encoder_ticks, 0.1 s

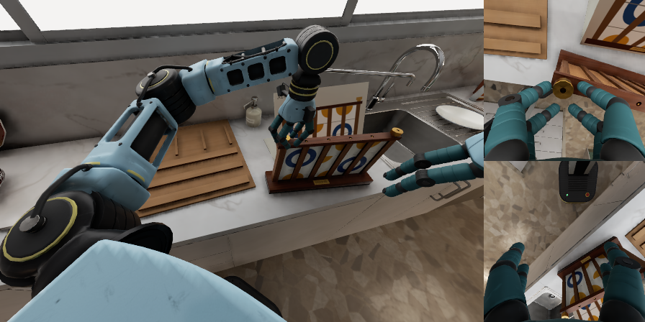R joints -36 136 67 110 -50 94 150, 381 -158 1253, 0 0 -100, 0 100 0, 112, tips 19 -66 131, 19 66 131, -19 66 131, -19 -66 131. L joints 97 30 -78 88 96 -105 -157, 492 111 1166, -1 0 -100, 80 -60 -1, 36, tips 19 26 130, 19 -26 131, -19 -14 128, -19 14 127. Torso joints 782. Base. Head 32 49. Camera 121 41 1479, 56 35 -75, 52 -85 0
1635,3593,2811,3305,1479,3114,3752,112,19,-66,131,19,66,131,-19,66,131,-19,-66,131,3149,2392,1157,3055,3145,850,262,36,19,26,130,19,-26,131,-19,-14,128,-19,14,127,782,0,0,2048,2407,2602

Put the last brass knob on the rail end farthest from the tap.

1633,3592,2810,3308,1477,3112,3753,112,19,-66,131,19,66,131,-19,66,131,-19,-66,131,3174,2384,1131,3039,3158,864,468,41,19,28,130,19,-29,131,-19,-27,130,-19,27,131,784,0,0,2048,2406,2602
